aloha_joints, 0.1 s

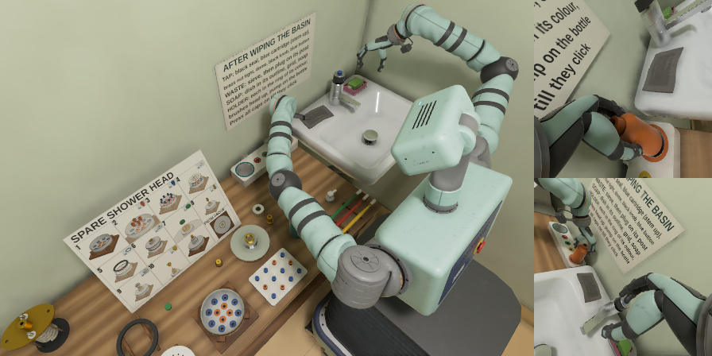R joints 78 100 -38 99 130 -87 31, 522 -382 312, 0 0 -100, 94 34 0, 52, tips 12 7 105, 17 71 106, 3 71 105. L joints 95 9 -49 44 79 -73 31, 666 -115 120, -1 -1 -100, -77 64 0, 43, tips 13 -11 105, 20 -67 106, 5 -66 105. Torso joints 166. Base. Camera 50 517 968, 46 -39 -80, -69 -73 -4
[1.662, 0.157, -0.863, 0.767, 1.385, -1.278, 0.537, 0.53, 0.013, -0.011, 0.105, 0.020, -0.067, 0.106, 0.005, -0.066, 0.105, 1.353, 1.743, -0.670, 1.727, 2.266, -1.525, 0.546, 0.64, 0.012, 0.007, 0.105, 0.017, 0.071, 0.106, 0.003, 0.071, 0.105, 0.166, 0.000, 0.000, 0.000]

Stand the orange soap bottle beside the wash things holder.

[1.646, 0.154, -0.868, 0.769, 1.371, -1.261, 0.531, 0.35, 0.014, -0.033, 0.101, 0.019, -0.056, 0.104, 0.005, -0.055, 0.103, 1.353, 1.744, -0.670, 1.728, 2.266, -1.525, 0.546, 0.64, 0.013, 0.006, 0.105, 0.017, 0.071, 0.106, 0.003, 0.071, 0.105, 0.166, 0.000, 0.000, 0.000]
